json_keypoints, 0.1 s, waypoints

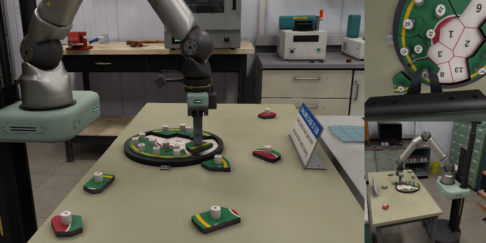R 508 -176 47, 0 0 -100, -12 99 0, 16. Base. Camera 599 -1070 354, -14 95 -28, 99 14 -2
{"arm": {"points": [507.5, -175.4, 166.8, 510.1, -193.5, 46.8, 505.9, -157.6, 46.7]}, "base": [0.0, 0.0, 0.000]}

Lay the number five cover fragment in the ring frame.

{"arm": {"points": [507.8, -179.1, 155.6, 509.4, -189.1, 35.6, 507.4, -169.2, 35.5]}, "base": [0.0, -0.1, 0.000]}
